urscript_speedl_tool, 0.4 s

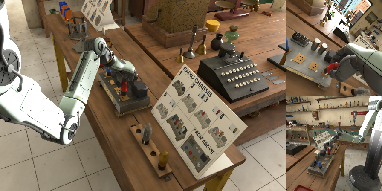R -45 720 912, 2 100 0, 92 -1 39, 24, tips 20 36 148, 32 79 149, 7 79 149, -13 52 68. Base. Camera 1683, 5 65 76, 100 -7 0

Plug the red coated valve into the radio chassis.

speedl(in_tool([0.171, -0.013, 0.000, -0.02, 0.01, 0.93]), a=5)
rq_move(235)
set_thumb([-0.002, -0.002, 0.000])
set_index([0.000, 0.000, 0.000])
set_middle([0.000, 0.000, 0.000])
set_ring([0.000, 0.000, 0.000])
set_base([0.000, 0.000, 0.000])
